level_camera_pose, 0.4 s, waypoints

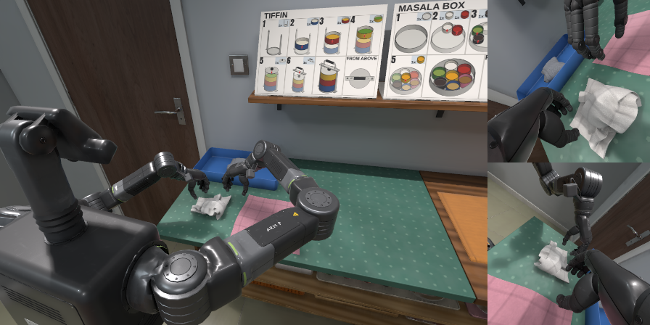R -73 627 760, -9 99 4, -92 -10 38, 50, tips 15 14 125, 21 79 125, 4 80 125, -13 80 121, -27 81 109. L -229 680 818, 1 100 0, -66 0 -75, 36, tips 15 -21 125, 21 -72 125, 4 -73 125, -13 -73 122, -27 -75 110. Base. Camera 1509, -4 55 83, 100 7 0
R482657440491599504408490538050t500500500i500500500m500500500r500500500l500500500 L443670455501600500434500425036t500500500i500500500m500500500r500500500l500500500 B500500500

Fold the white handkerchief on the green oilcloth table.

Ri501500500 L442670454500600500460500408036
